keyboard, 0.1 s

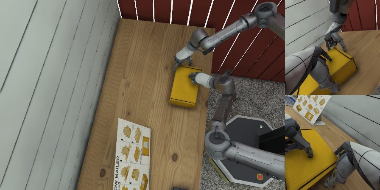R 156 1316 637, 7 98 -20, -95 0 -32, 59, tips 10 -1 134, 16 102 136, 7 47 80, -11 44 72. L 241 1305 545, -10 97 20, 88 18 -44, 56, tips 11 -3 134, 16 -102 135, 7 -47 81, -11 -44 71. Base. Camera 1388, -7 94 33, 100 7 0

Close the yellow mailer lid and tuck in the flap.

R> r4 w1 x1 L> r5 s1 x2
